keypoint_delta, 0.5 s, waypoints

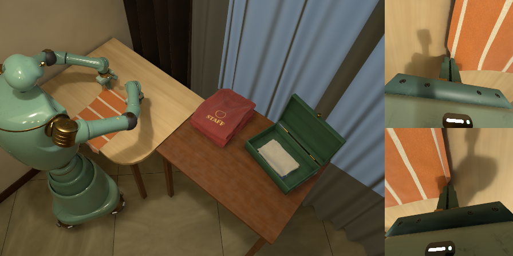R -330 1572 1150, -7 100 6, 66 0 76, 2. L -520 1573 1314, 2 100 -2, -66 0 -76, 2. Base. Camera 1615, 1 84 54, 100 -2 0

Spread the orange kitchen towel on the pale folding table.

R501499499497501497503501503 L500499500502500505496500498 B507500500
